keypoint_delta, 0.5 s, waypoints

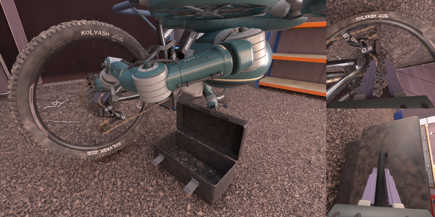R 277 447 768, -18 32 -93, -30 -92 -26, 16. L -281 246 655, -51 70 50, -76 -10 -64, 22. Camera 675, -1 41 91, 100 1 0

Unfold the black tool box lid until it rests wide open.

R517531513496496495495464494 L499500500500499499500499499
